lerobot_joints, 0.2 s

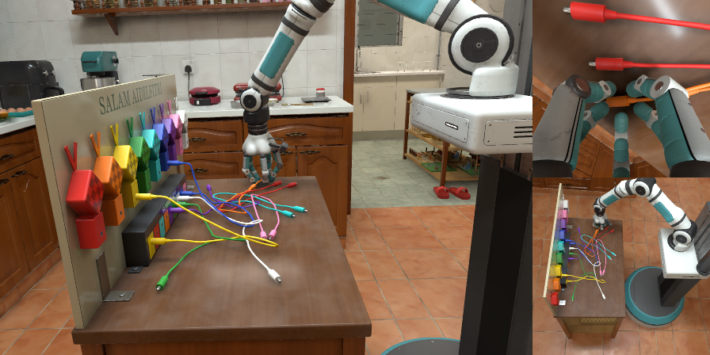R joints 30 52 92 -13 36 -13, 540 -317 819, -6 -12 -99, 99 -13 -4, 32, tips 0 -24 147, 23 -7 146, 14 20 147, -14 20 147, -23 -7 146. Torso joints 722. Base. Camera 515 908 1184, 1 -96 -28, -100 0 -4
{"j1.pos": 30.3, "j2.pos": 52.2, "j3.pos": 92.1, "j4.pos": -12.7, "j5.pos": 35.9, "j6.pos": -12.6, "grip.pos": 20, "thumb_x.pos": 0.0, "thumb_y.pos": -24.1, "thumb_z.pos": 146.9, "index_x.pos": 22.6, "index_y.pos": -7.3, "index_z.pos": 146.3, "middle_x.pos": 14.2, "middle_y.pos": 19.7, "middle_z.pos": 146.6, "ring_x.pos": -14.2, "ring_y.pos": 19.6, "ring_z.pos": 146.5, "little_x.pos": -22.8, "little_y.pos": -7.5, "little_z.pos": 146.3, "t1.pos": 722.2, "forward.pos": 0.0, "left.pos": 0.0, "turn_left.pos": 0.0}

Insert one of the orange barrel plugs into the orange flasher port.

{"j1.pos": 31.9, "j2.pos": 52.6, "j3.pos": 91.7, "j4.pos": -6.6, "j5.pos": 35.6, "j6.pos": -19.3, "grip.pos": 21, "thumb_x.pos": 0.0, "thumb_y.pos": -24.5, "thumb_z.pos": 146.4, "index_x.pos": 22.9, "index_y.pos": -7.3, "index_z.pos": 145.9, "middle_x.pos": 14.0, "middle_y.pos": 19.5, "middle_z.pos": 146.7, "ring_x.pos": -14.0, "ring_y.pos": 19.2, "ring_z.pos": 146.1, "little_x.pos": -22.8, "little_y.pos": -7.2, "little_z.pos": 146.0, "t1.pos": 722.0, "forward.pos": 0.1, "left.pos": 0.0, "turn_left.pos": 0.0}
